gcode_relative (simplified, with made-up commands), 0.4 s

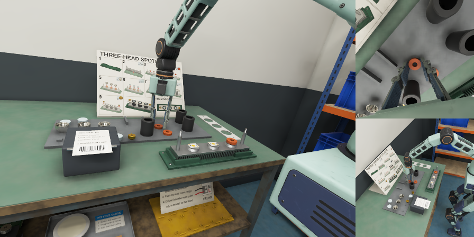R 602 149 30, 0 -1 -100, -50 -87 1, 35. Base. Camera -16 397 291, 83 -45 -33, -42 -90 15

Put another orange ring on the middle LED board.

G91 G1 X0.0 Y-0.1 Z13.0 A0.0 B0.0 C0.0 S19.3
